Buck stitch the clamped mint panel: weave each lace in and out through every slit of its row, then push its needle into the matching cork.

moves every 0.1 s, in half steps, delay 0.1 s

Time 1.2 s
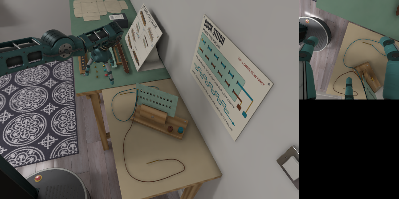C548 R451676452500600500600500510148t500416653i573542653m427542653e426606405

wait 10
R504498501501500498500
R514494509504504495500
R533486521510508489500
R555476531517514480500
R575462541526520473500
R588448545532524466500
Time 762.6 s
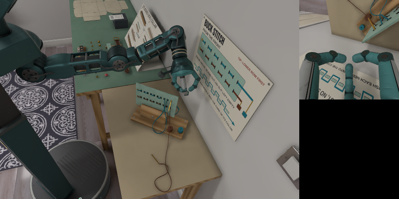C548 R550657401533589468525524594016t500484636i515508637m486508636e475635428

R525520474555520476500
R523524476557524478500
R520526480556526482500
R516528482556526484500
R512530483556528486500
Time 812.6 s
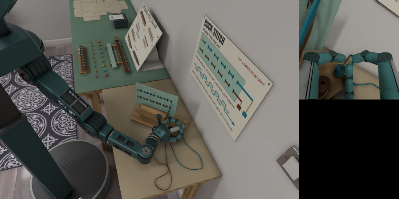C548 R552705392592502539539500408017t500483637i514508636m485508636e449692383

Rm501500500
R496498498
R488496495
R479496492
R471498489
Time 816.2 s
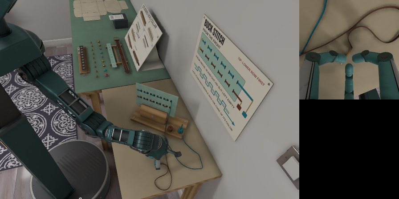C548 R518719354500600500419500441016t500484636i514508636m486508636e451685377

R504516496
R505510494
R507504491
R507504491
R505504492
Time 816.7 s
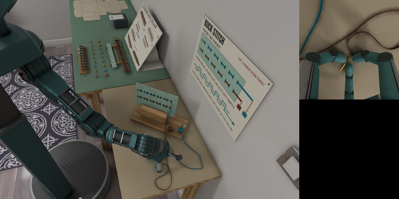C548 R520723353500600500419500441016t500484636i514508636m486508636e451684376

R500504496
hold
hold
hold
R498502502i500500501
Rt500499501
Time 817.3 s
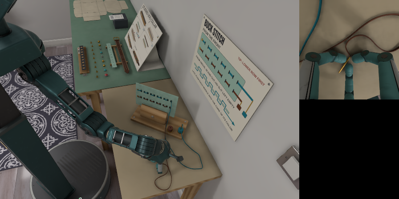C548 R520723352500600500419500441016t500484636i514508636m486508636e452683376

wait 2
Rt500505500i496498500m504498500
hold
Rt500505500i496497500m504498500
Rt500504500i496498500m504498500
Rt500504500i496498500m504498500
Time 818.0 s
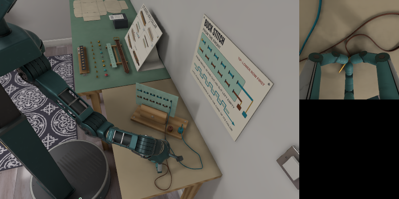C548 R520723352500600500419500441007t500489636i510506636m490506636e452683376

Rt500499500i496498500m504498500
Ri495497499m505497499
Rt500501499i497498499m503498499
Rt500505498i496498496m504498496
hold
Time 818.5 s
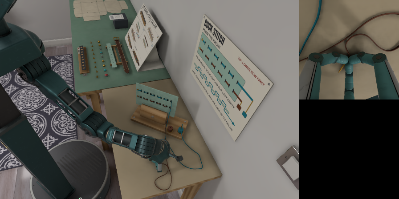C548 R520723352500600500419500441002t500489637i507504637m493504637e452683376

R500496500
R500484500
R502474500502498498500
R500474502503492494500
R500478504505486488500
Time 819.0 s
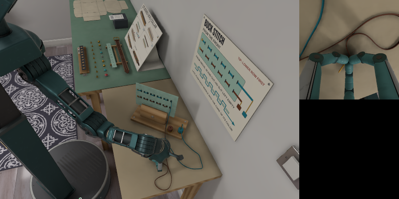C548 R520720352500600501419501441002t500489636i507504637m492504637e452682375

R499482506510478481500
R501482506511470473500
R499480508510462467500
R501478512508458461500
R500478516506460458500
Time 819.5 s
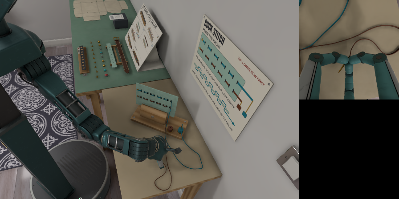C548 R521715354519598510437520425002t500489636i507504637m492504637e448684372

R502478518503460456500
R504478521501462454500
R508478523499464452500
R509482527497464451500
R511482531495466451500
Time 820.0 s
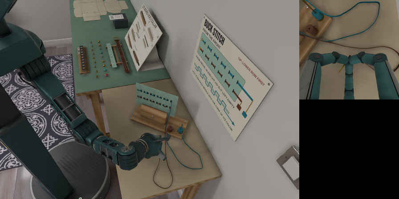C548 R523708360552582524481539410002t500489636i507504637m492504637e442690370

R512482535495468449500
R516480540496470447500
R520482542494472447500
R523482549496474445500
R526484555496476443500
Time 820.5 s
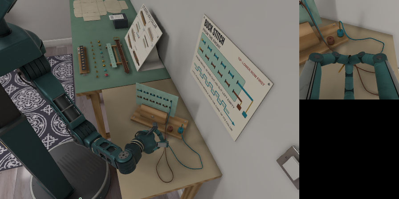C548 R527702370575553539525532409002t500489636i507504637m492504637e439694372

R530488557498478445500
R532488560498480447500
R530490559499484452500
R526492555500488460500
R519496544499492470500
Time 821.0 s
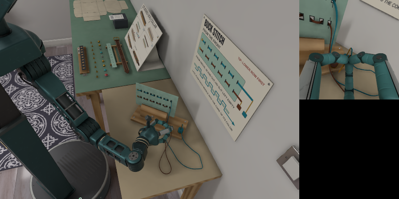C548 R535698386583514554553510416002t500489636i507504637m492504637e443695377

R515498534500494478500
R508500521499496488500
R503500508
hold
R500500500500500500500
